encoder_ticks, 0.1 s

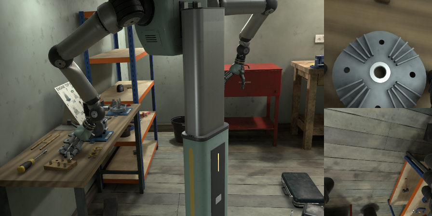R joints 84 137 -121 105 -45 7 6, 94 -634 202, 26 5 -96, 62 76 21, 117, tips 0 -68 145, 23 67 147, 0 67 147, -23 67 147. L joints 62 25 -128 82 -48 -58 -76, 492 292 17, 48 43 -76, 65 -76 -1, 126, tips 0 75 145, 23 -103 129, 0 -74 146, -23 -102 129. Torso joints 922. Base. Camera -784 1033 596, 64 -72 -27, -76 -65 -5
3009,3602,676,3238,1542,2126,2115,117,0,-68,145,23,67,147,0,67,147,-23,67,147,2756,2334,591,2984,1507,1384,1186,126,0,75,145,23,-103,129,0,-74,146,-23,-102,129,922,0,0,2048

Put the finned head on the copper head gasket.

3009,3602,676,3238,1542,2126,2115,118,0,-69,145,23,66,147,0,67,147,-23,66,147,2757,2335,591,2985,1507,1384,1186,121,0,70,145,23,-103,129,0,-68,146,-23,-102,129,922,0,0,2048
